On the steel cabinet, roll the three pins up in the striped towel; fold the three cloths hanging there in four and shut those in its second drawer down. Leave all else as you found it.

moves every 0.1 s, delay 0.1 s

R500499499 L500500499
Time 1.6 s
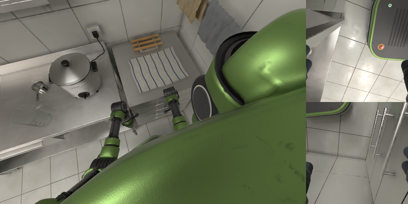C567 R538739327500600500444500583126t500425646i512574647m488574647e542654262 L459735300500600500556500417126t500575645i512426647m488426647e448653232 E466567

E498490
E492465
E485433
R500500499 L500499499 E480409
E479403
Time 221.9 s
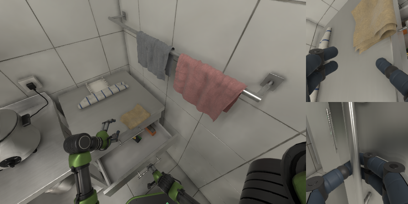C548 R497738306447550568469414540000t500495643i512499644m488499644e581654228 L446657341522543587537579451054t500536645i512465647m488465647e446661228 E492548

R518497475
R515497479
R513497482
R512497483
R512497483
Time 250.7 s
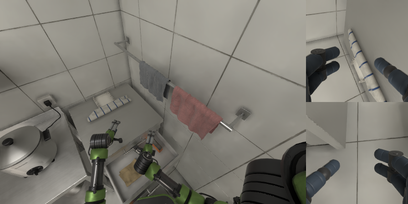C548 R501691347525512596508401511050t500466645i512533646m488533647e559661246 L440683363517541589465587466050t500534645i512467647m488467646e445661233 E492548

R523487508518510492500 L519492539506520507500
R520486509518509491500 L525493537506521504500
R516485509517509491500 L531494534507521500500
R513485510515508491500 L536493531507520496500
R510486511514507491500 L539492527508519492500
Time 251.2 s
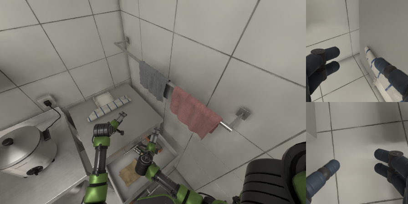C548 R508686351535489593498401489050t500466645i512533646m488533647e557661247 L450681376539535585455588484050t500534645i512467647m488467646e443660247 E492548

R507486511513507491500 L541490524508518490500
R505485511513506491500 L541488521509517488500
R504485511512506492500 L540486519509516486500
R503485512512506492500 L538484517509515485500
R502485512511506492500 L536481516510513484500
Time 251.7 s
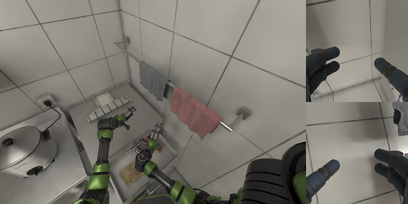C548 R510680356541469586485405473050t500466645i512533646m488533647e551661251 L467676385562517576469595504050t500534645i512467647m488467646e443658256 E492548

R501485512511506491500 L533480514510511483500
R500484511510505491500 L531478513510510482500
R499484511510505491500 L527477513509508481500
R499484511510505491500 L524475513509506480500
R499483512510505491500 L519475513509504479500
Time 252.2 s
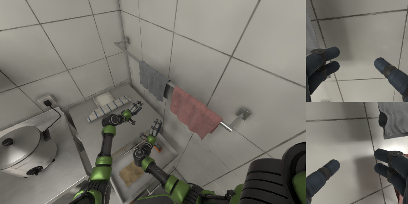C548 R510674360542452577471413461050t500466645i512533646m488533647e545660257 L479667391573490568495598519050t500534645i512467647m488467646e443656263 E492548

R499483512510505490500 L515474513509502479500
R498482511509506490500 L510475514508500479500
R498482511509506490500 L506476515508499479500
R498481511509506490500 L501478516506497478500
R498481511509506489500 L497480516506495478500
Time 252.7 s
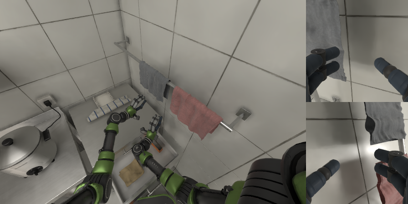C548 R509666365540437566456423453050t500466645i512533646m488533647e539659264 L483657397566462564523592531050t500534645i512467647m488467646e444654270 E492548

R498481511509506489500 L492483517504493478500
R497481510508506489500 L489486518503492479500
R497481510508506489500 L485490518501491479500
R498481509508506489500 L483493518500490480500
R498483508507506491500 L483497516499490483500
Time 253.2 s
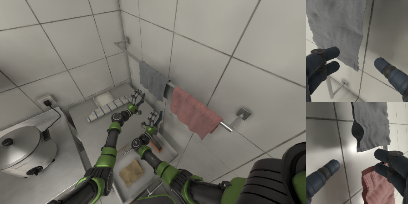C548 R508658369534424555441437449050t500466645i512533646m488533647e533656271 L478651405545443569546581538050t500534645i512467647m488467646e445651275 E492548

R499487505505505492500 L486499512499491487500
R499491503 L491500507
hold
hold
hold
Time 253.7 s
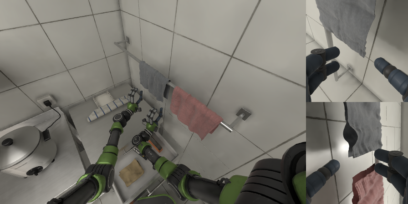C548 R507655371531419550435444449050t500466645i512533646m488533647e531655275 L474651408533439572551575541050t500534645i512467647m488467646e445650277 E492548

hold
R501496501 L501498501
R502493503t500504499i500497499m500496499 L502496504
R504488506t500502500i500498500m500498500 L503493508
R505484509t500506499i500496499m500496499 L505491512
R506480511t500500501i500499501m500500501 L506488514
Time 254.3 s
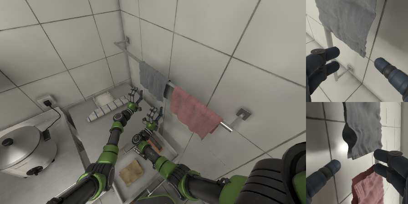C548 R508653372531419550435444449045t500468645i512531646m488531646e532655275 L475650410532439572551575541050t500534645i512467647m488467646e446649279 E492548

R506479512 L507487516
R506480511 L507487515
R506481510 L507487515
R506482509 L507488513
R506484508 L506487512
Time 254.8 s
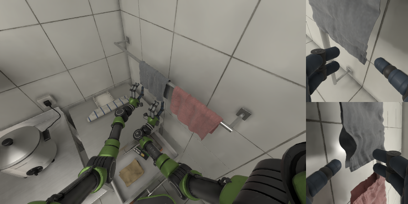C548 R510645377531419550435444449045t500468646i512530647m488531647e533655275 L477645417532439572551575541050t500534645i512467647m488467646e447645285 E492548

R505487506 L505490509
R504490504 L504492507
L503495503
hold
hold
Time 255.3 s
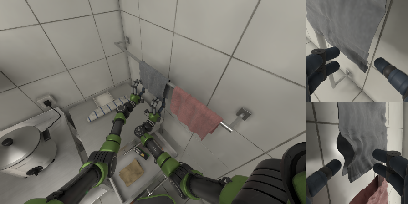C548 R512641379531419550435444449045t500468646i512530647m488531647e534655275 L479642420533439572551575541050t500534645i512467647m488467646e447643288 E492548

Rt500505500i500495500m500495500 Lt500496500i500504500m500504500
Rt500506500i500494500m500494500 Lt500495500i500505500m500505500
Rt500506500m500494500 Lt500495500i500505500
Rt500506500i500494500m500494500 L500499499t500495500i500505500m500505500
Rt500506500i500494500m500494500 Lt500495500i500505500m500505500
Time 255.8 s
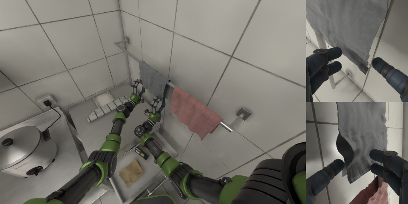C548 R512641379531419550435444449032t500475646i512524647m488524647e534655275 L479642420533439572551576541040t500529646i512472647m488472647e447643288 E492548

Rt500506500i500494500m500494500 Lt500495500i500505500m500505500
Rt500506500i500494500m500494500 Lt500495500i500505500m500505500
Rt500506500i500494500m500494500 Lt500495500i500505500m500505500
Rt500506500i500494500m500494500 Lt500495500i500505500m500505500
Rt500506500i500494500m500494500 Lt500495500i500505500m500505500
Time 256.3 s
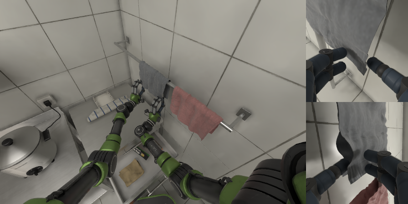C548 R512641379531419550435444449015t500484646i512516647m488516647e534655275 L479642420532439572551576541025t500521646i512479647m488479646e447643288 E492548

Rt500506500i500494500m500494500 Lt500495500i500505500m500505500
Rt500506500i500494500m500494500 Lt500495500i500505500m500505500
Rt500506500i500494500m500494500 Lt500495500i500505500m500505500
Rt500506499i500494499m500493499 Lt500495500i500505500m500505500
Rt500506499i500494499m500493499 Lt500495500i500505500m500505500
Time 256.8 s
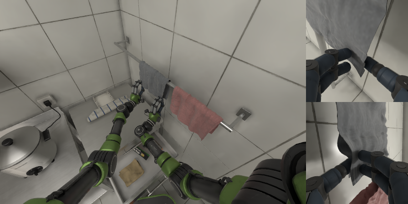C548 R512641379531419550435444449000t500492646i512508647m488508647e534655275 L479642420532439572551576541012t500515646i512486647m488486647e447643288 E492548

Rt500506500i500494500m500494500 Lt500495500i500505500m500505500
Rm500494500 Lt500495500i500505500m500505500
Rt500503499i500497499m500497499 Lt500495500i500506500m500505500
Rt500511495i500491496m500490496 Lt500495500i500506500m500505500
Rt500517491i500486493m500485493 Lt500495500i500506500m500505500
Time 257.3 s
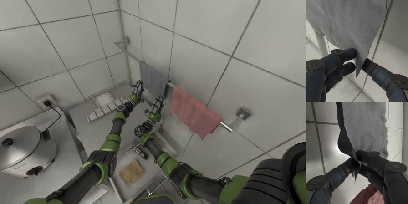C548 R512641379531419550435444449000t500494647i512506648m488506648e534655275 L479642420532439572551576541000t500507646i512493647m488493647e447643288 E492548

Rt500520489i500484492m500483491 Lt500494500i500507500m500506500
Rm500483492 Lm500506499
Lt500493497i500507497m500505498
Lt500485493i500513494m500511495
Lt500480489i500517491m500516492
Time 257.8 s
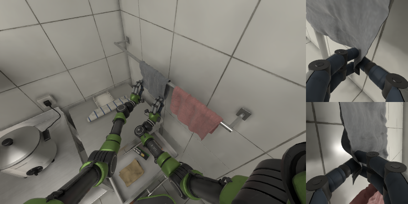C548 R512641379531419550435444449000t500495646i512504647m488504648e534655275 L479642420532439572551576541000t500506647i512494649m488495648e447643288 E492548

Lt500479489i500518491
Lt500480489
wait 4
L500498498
hold
hold
hold
R498499497499499501500 L498498497499501501500
R496498495497499502500 L496497495499501502500
R491497492494497505500 L491495493498503505500
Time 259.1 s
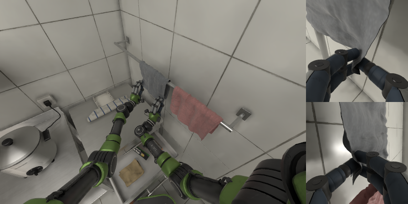C548 R511641379531420551435443449000t500495646i512504647m488504648e534655275 L478642420533439572551576540000t500505647i512495648m488496647e447644287 E492548

R486495489491496507500 L486494490498504508500
R481494485488495509500 L481492487497506510500
R478492483486495511500 L477491486496507512500
R476492482484494511500 L476491485496508513500
R476492482484494512500 L475491485495507514500
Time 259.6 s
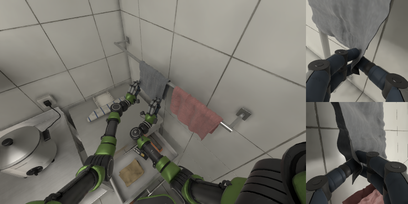C548 R505639375536432564445429455000t500495646i512504647m488504648e535657269 L472640416545447572544583534000t500505647i512495648m488496647e442647283 E492548

R475492482484493512500 L474491485495507514500
R475492481484494513500 L474491484495506513500
R474491481484493513500 L474491483495504511500
R474491481485493514500 L473491483495502510500
R473490481485493514500 L472490482495499508500
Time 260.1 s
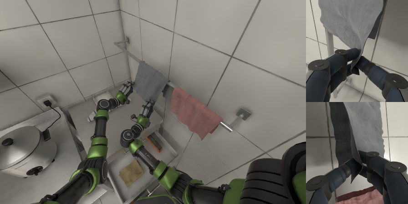C548 R495637368540455580462413469000t500496646i512504647m488504648e534657265 L462637410559461571531592524000t500505646i512495648m488496647e437648280 E492548

R473489481486494515500 L472489482494498507500
R472489481486494515500 L473489482494497506500
R472489481486493515500 L472490482494497506500
R472489481487493515500t500518491 L473490482495497506500
R473490481487494514500 L472490482495496506500
